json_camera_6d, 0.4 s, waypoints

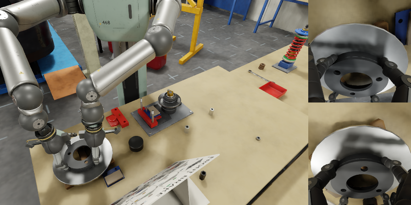R -350 217 730, 12 71 70, -21 -67 72, 78, tips 0 -48 144, 23 97 134, 0 48 146, -23 97 134. L -239 204 750, -14 75 64, 23 66 -72, 78, tips 0 46 145, 23 -92 138, 0 -50 146, -23 -95 135. Base. Camera 707, 1 -74 -67
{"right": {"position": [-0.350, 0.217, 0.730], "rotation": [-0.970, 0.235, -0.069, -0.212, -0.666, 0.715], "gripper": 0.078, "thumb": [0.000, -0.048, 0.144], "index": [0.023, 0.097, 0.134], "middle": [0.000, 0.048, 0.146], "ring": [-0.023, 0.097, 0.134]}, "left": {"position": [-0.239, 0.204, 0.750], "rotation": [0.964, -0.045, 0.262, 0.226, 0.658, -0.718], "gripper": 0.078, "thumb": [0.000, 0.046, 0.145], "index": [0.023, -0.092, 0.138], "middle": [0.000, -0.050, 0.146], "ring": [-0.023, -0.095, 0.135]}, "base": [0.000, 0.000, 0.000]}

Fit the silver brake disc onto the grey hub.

{"right": {"position": [-0.328, 0.210, 0.729], "rotation": [-0.960, 0.271, -0.066, -0.237, -0.664, 0.709], "gripper": 0.063, "thumb": [0.000, -0.024, 0.142], "index": [0.023, 0.089, 0.140], "middle": [0.000, 0.014, 0.141], "ring": [-0.023, 0.089, 0.140]}, "left": {"position": [-0.259, 0.198, 0.741], "rotation": [0.961, -0.022, 0.276, 0.223, 0.654, -0.723], "gripper": 0.063, "thumb": [0.000, 0.025, 0.142], "index": [0.023, -0.090, 0.139], "middle": [0.000, -0.013, 0.141], "ring": [-0.023, -0.087, 0.141]}, "base": [0.000, 0.000, 0.000]}
